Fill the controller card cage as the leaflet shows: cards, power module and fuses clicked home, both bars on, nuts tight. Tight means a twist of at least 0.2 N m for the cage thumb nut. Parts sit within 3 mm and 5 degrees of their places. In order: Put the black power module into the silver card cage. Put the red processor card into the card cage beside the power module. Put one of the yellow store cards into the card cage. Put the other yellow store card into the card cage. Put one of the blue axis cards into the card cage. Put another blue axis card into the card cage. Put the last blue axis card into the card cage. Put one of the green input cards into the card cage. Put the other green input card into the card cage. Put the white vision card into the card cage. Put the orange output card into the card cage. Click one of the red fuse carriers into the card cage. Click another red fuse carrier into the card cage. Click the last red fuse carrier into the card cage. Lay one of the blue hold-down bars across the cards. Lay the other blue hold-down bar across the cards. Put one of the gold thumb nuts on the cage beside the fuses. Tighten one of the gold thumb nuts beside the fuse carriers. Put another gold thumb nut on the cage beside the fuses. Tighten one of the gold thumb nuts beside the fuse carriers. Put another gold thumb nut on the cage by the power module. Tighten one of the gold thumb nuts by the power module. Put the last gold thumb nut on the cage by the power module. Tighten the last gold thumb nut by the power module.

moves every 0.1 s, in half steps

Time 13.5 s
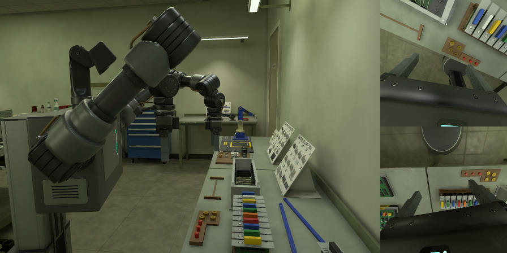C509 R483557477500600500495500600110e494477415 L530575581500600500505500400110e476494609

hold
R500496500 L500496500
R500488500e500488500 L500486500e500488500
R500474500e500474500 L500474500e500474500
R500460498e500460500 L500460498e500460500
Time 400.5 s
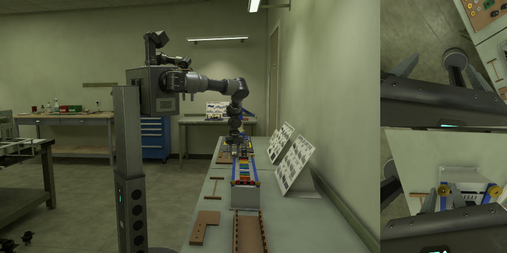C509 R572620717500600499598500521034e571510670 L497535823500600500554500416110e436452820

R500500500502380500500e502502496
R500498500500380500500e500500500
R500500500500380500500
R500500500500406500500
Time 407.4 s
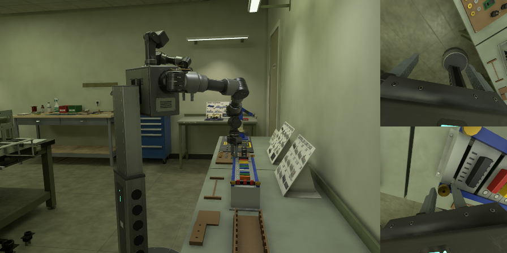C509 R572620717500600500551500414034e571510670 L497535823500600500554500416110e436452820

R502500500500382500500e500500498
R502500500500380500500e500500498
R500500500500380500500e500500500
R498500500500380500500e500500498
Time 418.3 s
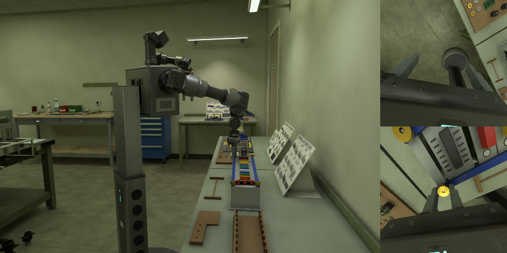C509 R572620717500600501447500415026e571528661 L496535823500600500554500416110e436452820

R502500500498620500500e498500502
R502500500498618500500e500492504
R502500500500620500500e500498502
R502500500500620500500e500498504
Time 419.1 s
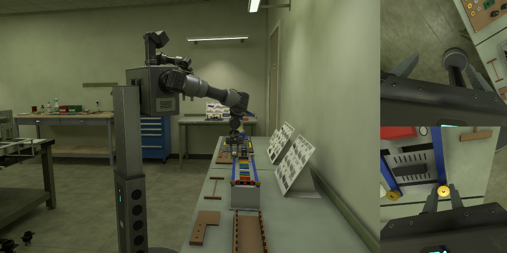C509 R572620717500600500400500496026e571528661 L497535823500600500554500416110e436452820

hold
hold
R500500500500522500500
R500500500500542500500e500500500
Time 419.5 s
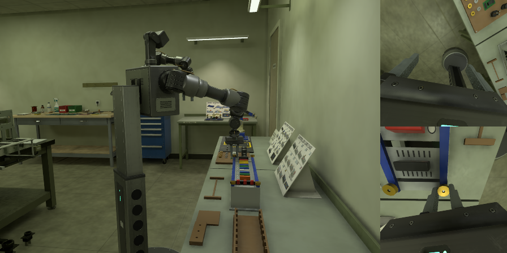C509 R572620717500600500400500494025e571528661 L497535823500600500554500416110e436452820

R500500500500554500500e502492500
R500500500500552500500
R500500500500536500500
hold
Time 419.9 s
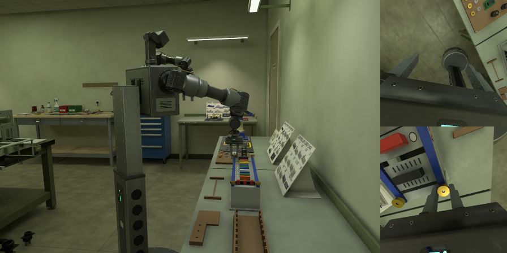C509 R572620717500600500403500525026e571527662 L497535823500600500554500416110e436452820

hold
hold
R500500500500502500513
hold
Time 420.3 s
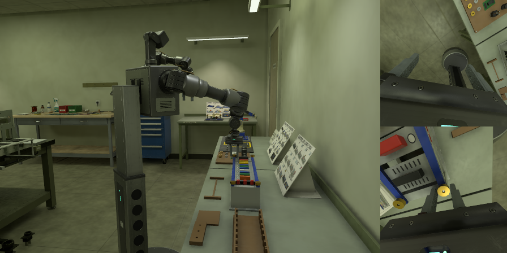C509 R572620717500600500404500526037e571527661 L497535823500600500554500416110e436452820

hold
hold
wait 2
R500476500
R498448500e514452501
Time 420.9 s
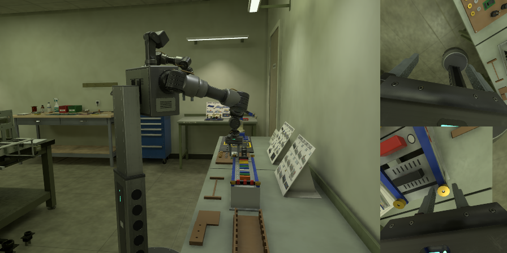C509 R572619717500600500404500527039e571527661 L497535823500600500554500416110e436452820

R494420502e520418503
R486408503e518406507
R468408506e513402511
R448416507e505410520
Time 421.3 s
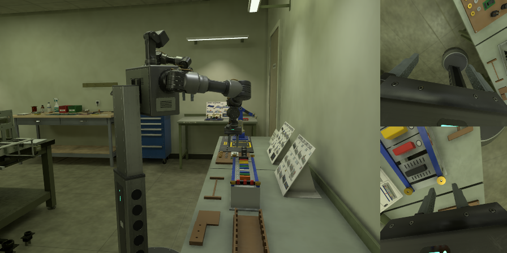C509 R569602718501600501404500527039e574510662 L497535823500600500554500416110e436452821

R432428509e497422524 Le500500498
R426440512e491436528
R432456509e491456526
R448466509e491464522
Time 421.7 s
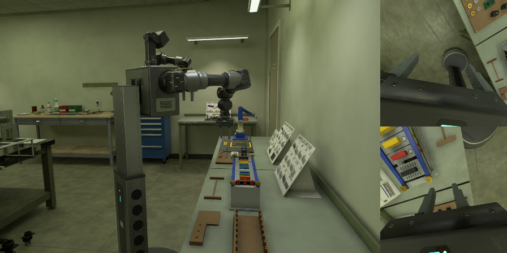C509 R556590720501600501404501527039e573497667 L497535823500600500554500416110e436452820

R470482503e493480514
Re496490506
hold
hold
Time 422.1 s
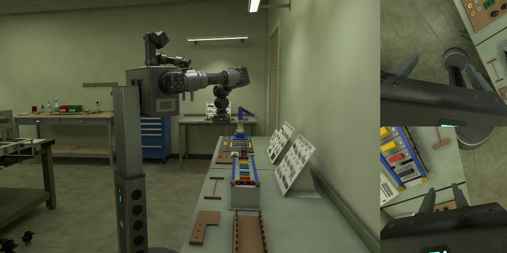C509 R552588720500600500404500527039e572494669 L497535823500600500554500416110e436452820

hold
hold
hold
hold
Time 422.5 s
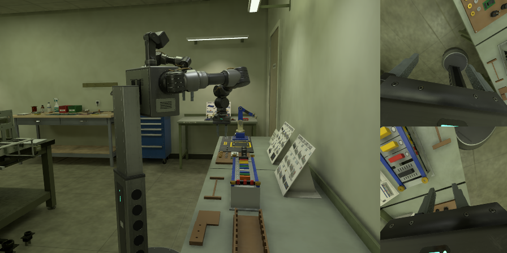C509 R552588720500600500404500527039e572494669 L497535823500600500554500416110e436452820

hold
hold
hold
hold
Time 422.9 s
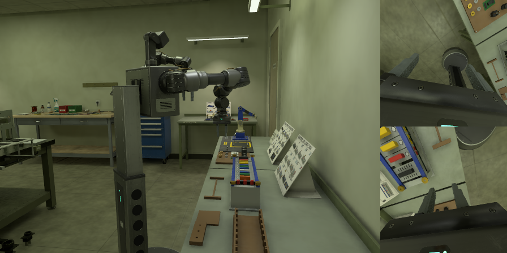C509 R552588720500600500404500527039e572494669 L497535823500600500554500416110e436452820

done
